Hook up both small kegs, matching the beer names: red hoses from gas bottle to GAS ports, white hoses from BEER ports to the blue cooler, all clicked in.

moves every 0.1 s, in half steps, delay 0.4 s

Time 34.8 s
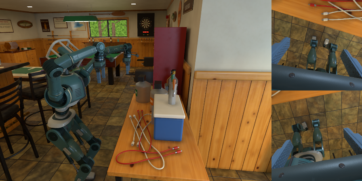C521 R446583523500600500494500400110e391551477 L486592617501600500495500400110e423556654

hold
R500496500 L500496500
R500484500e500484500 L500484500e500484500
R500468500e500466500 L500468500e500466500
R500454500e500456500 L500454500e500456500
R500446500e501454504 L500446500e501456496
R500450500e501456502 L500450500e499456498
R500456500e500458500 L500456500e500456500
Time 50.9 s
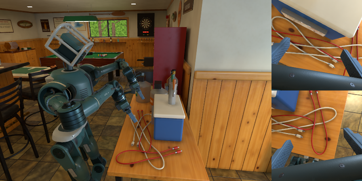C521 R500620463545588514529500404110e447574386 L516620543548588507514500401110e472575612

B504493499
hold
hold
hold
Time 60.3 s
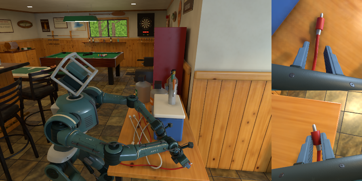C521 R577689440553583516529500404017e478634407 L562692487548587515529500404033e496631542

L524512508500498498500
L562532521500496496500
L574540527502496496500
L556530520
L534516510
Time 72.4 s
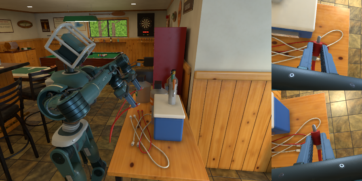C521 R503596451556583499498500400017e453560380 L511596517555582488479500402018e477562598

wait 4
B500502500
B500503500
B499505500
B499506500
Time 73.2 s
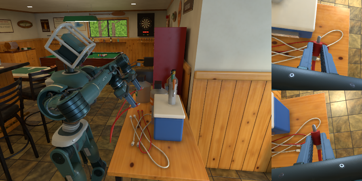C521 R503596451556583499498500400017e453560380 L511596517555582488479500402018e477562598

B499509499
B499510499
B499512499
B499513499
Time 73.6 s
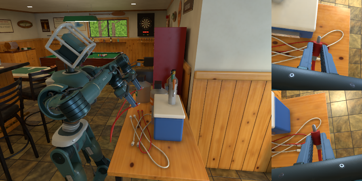C521 R503596452556583499498500400017e453560381 L511597519555582488479500402018e477562599

B498515499
B498517499
B498519499
B498520499
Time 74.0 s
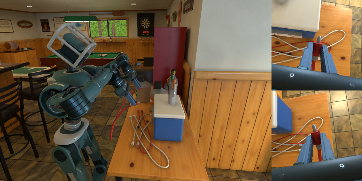C521 R503596457556583499498500400017e452560385 L511596523555582488479500402018e477562603

B498522499
B498523498
B498525498
B497526498
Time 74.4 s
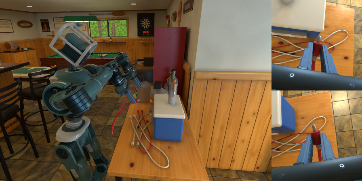C521 R503596464556583499498500400017e452560392 L511596530555582488478500402018e477562610

B497528498
B497529498
B497530498
B497531498
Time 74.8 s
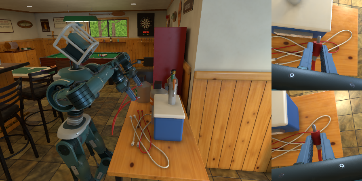C521 R503596473556583499497500400017e452560401 L511596540555582488478500402018e478562619

B497533498
B497534498
B497535498
B496535498
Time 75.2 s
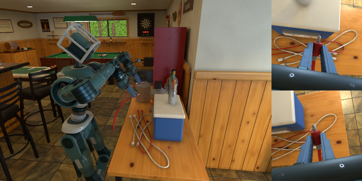C521 R503596485556583498497500400017e451560413 L512596551555582488477500403018e479562631

B496536498
B496537497
B496539497
B496539498
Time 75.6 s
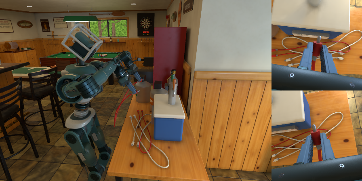C521 R503596499556583498496500400017e451560427 L513596565555582487477500403018e480562645

B496540498
B496540497
B496541497
B496541497
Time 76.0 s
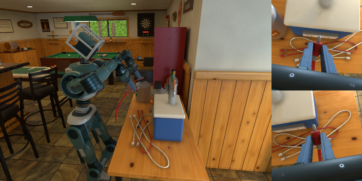C521 R503596515556583497495500400017e451560443 L513596581555582487476500403018e481562660

B496542498
B496542497
B496542497
B496542497
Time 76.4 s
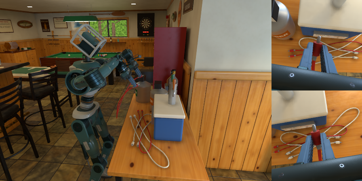C521 R504596529556583497495500400017e451560459 L514596595555582486475500403018e483562677

B496542498
B496542498
B496542497
B496542497
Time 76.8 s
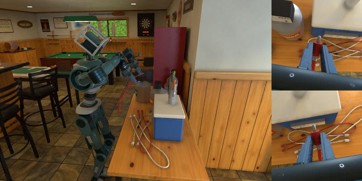C521 R504596548556583496494500400017e451560477 L515596614555582486475500403018e485562694

B496541497
B496541497
B496541497
B496541498
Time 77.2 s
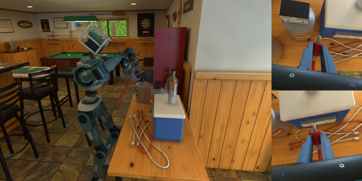C521 R505596565556583496493500400017e451560494 L517596631555582485474500404018e487562711

B496540498
B496539497
B496538497
B496538498
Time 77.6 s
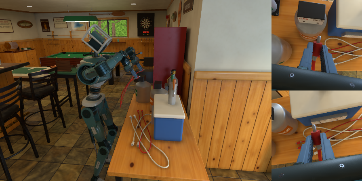C521 R506596582556583496492500400017e451560512 L518596648555582485473500404018e489562728

B496537498
B497536498
B497535498
B497534498
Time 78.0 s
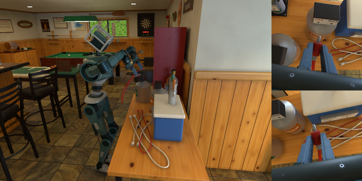C521 R507596596556583495492500400017e452560528 L519596661555582485472500404018e491562744

B497533497
B497532498
B497530498
B497529498
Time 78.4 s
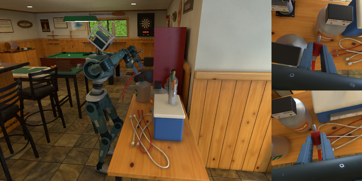C521 R508596612556583495491500400017e453560543 L521597678554582484472500404018e493562759

B497528498
B497527498
B497525498
B498523499
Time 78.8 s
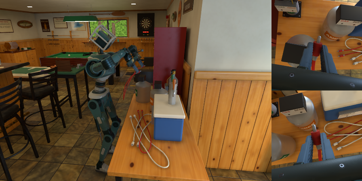C521 R509596624556583494490500400017e453560557 L522597689554582484471500404018e495562772

B498522499
B498521499
B498519498
B498517499
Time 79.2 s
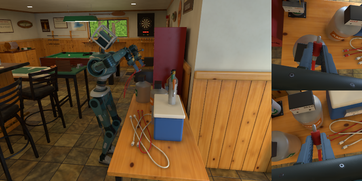C521 R510596636556583494490500401017e453560568 L523596701554582484471500404018e496562783

B498516499
B499514499
B499512499
B499510500
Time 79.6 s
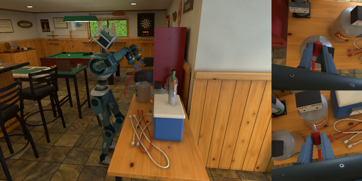C521 R510596644556583494489500401017e454560576 L524596709554582483470500405018e498562792

B499509500
B499507499
B499506499
hold
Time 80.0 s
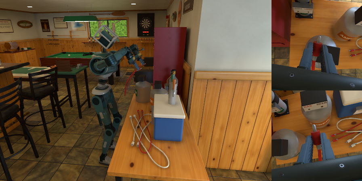C521 R511596649556583494489500401017e454560582 L525597715554582483470500405018e499562797

hold
hold
hold
hold
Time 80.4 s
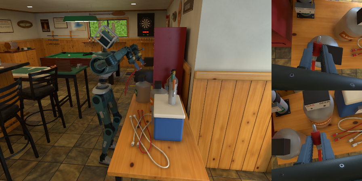C521 R511596652556583494489500401017e454560586 L525596717554582483470500405018e499562801

hold
hold
hold
hold
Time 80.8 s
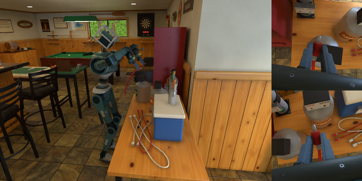C521 R511596652556583494489500401017e454560586 L525596717554582483470500405018e499562801

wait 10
L530528517500494504500
L559556533503486508500
L576570542503482510500
R503502508500502502500 L576570542503482508500
R508510543500510504500 L574572538501482506500
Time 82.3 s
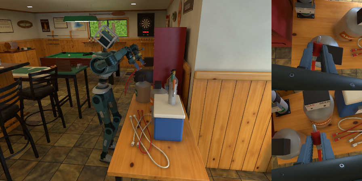C521 R511596652556583494489500401017e454560586 L525596717554582483470500405018e499562801

R516520587501520508500 L575576532501482506500
R520524611501526510500 L574588520500486504500e515532487
R518526613503526510500 L568600502500490502500e522532474
R512528609503524508500 L555608489500494504500e525540468
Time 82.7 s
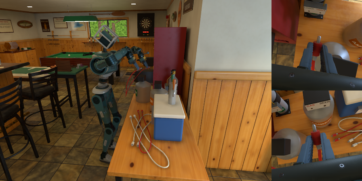C521 R511596653556583494488500401017e455560586 L539610725550586491481500402018e499570804

R506530610505520508500 L545612484501498506500e523546468
R496538611505514506500 L537618487501504508500e523548466
R483546608502506504500 L535618487501506510500e517550466
R466552597502498502500 L535602487499506510500e517546462
